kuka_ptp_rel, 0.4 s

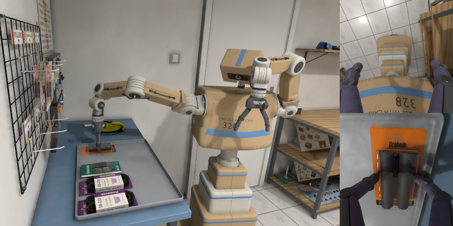R joints 144 62 72 69 69 30 -63, 15 -745 24, 0 0 -100, -98 -22 0, 64, tips 0 -40 146, 0 40 147. L joints 160 -16 -111 81 -50 68 -69, 281 -42 238, 0 0 -100, 0 -100 0, 126, tips 0 75 146, 0 -74 147. Torso joints 384. Base. Camera 1189 -555 566, -95 15 -28, 13 99 7

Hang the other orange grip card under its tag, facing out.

R: PTP_REL {A1 1.19, A2 -0.36, A3 0.20, A4 0.59, A5 -1.40, A6 0.81, A7 -0.89}
R: GRIP(43.6)
R: SET_thumb({thumb_x 0.0, thumb_y 24.1, thumb_z -6.5})
R: SET_index({index_x 0.0, index_y -35.6, index_z -11.2})
